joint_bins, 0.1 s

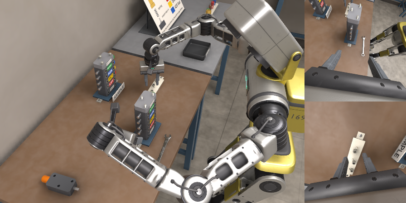R joints 85 44 -92 86 -93 84 -65, 500 -232 916, -1 0 -100, 95 31 0, 42. L joints 72 47 -46 72 -69 106 -72, 489 244 1081, -14 -65 -75, -98 22 0, 79. Torso joints 424. Base. Camera 289 853 1856, 14 -71 -69, -98 -19 0

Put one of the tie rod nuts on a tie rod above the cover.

128 128 128 128 128 128 127 97 128 128 128 128 128 128 128 183 128 128 128 128
